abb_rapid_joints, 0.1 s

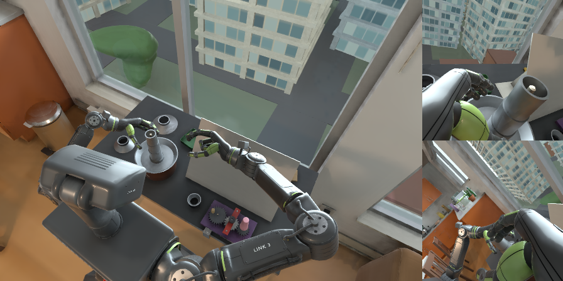R joints 112 43 -123 110 -148 -34 -38, 379 22 350, -63 76 -16, 77 64 4, 50, tips 15 14 124, 24 80 125, 6 79 125, -10 40 66, -21 39 60. L joints -5 42 22 115 93 -73 23, 398 268 182, -6 -82 -56, -100 7 1, 84, tips 15 3 124, 21 -96 126, 4 -96 125, -13 -94 122, -29 -95 107. Torso joints 391. Base. Camera -33 -321 1111, 50 32 -81, 55 -84 1
T_ROB_R: MoveAbsJ [111.7,43.1,-123.0,110.1,-148.3,-34.1,-37.6], vmax, fine, tool0;
T_ROB_R: g_MoveTo 50.5;
T_ROB_R: Set_thumb [15.2,14.2,124.4];
T_ROB_R: Set_index [24.0,79.8,125.5];
T_ROB_R: Set_middle [6.3,79.5,125.1];
T_ROB_R: Set_ring [-9.7,40.5,66.1];
T_ROB_R: Set_little [-21.1,39.4,59.7];
T_ROB_L: MoveAbsJ [-4.9,41.6,22.2,114.7,92.6,-73.1,22.8], vmax, fine, tool0;
T_ROB_L: g_MoveTo 83.8;
T_ROB_L: Set_thumb [15.1,2.8,124.3];
T_ROB_L: Set_index [20.7,-96.4,125.9];
T_ROB_L: Set_middle [3.6,-95.6,125.3];
T_ROB_L: Set_ring [-12.7,-93.9,121.7];
T_ROB_L: Set_little [-28.6,-95.1,107.0];
Set_torso [391.4];
Set_base [0.0,0.0,0.0];

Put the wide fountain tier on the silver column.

T_ROB_R: g_MoveTo 50.7;
T_ROB_R: Set_thumb [15.5,13.8,124.7];
T_ROB_R: Set_middle [6.3,79.3,125.1];
T_ROB_R: Set_ring [-9.7,40.5,65.6];
T_ROB_R: Set_little [-20.9,39.4,59.8];
T_ROB_L: MoveAbsJ [-3.1,42.6,23.1,109.0,92.4,-72.5,21.1], vmax, fine, tool0;
T_ROB_L: g_MoveTo 88.9;
T_ROB_L: Set_thumb [15.2,5.2,124.6];
T_ROB_L: Set_index [20.6,-98.9,126.0];
T_ROB_L: Set_middle [3.7,-99.3,124.9];
T_ROB_L: Set_ring [-12.7,-99.2,121.8];
T_ROB_L: Set_little [-27.9,-98.8,105.6];
Set_base [-0.1,0.2,0.0];
